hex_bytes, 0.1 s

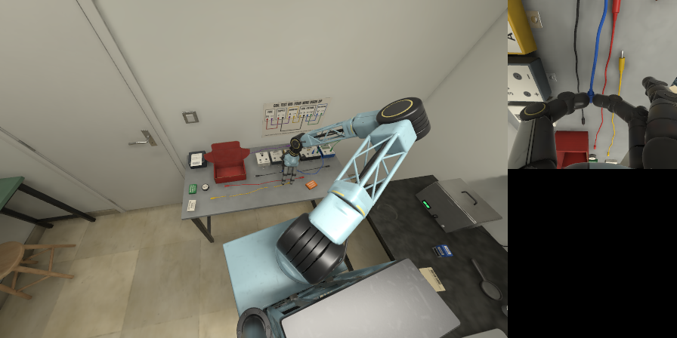R 210 948 691, -18 98 -1, 12 1 -99, 3, tips 0 -17 159, 30 95 176, 0 10 161, -30 98 175. Camera 1026, 0 80 60, 100 0 0

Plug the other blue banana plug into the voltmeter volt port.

8D87887C08478B9863FFF800800800800800800800800800800800800
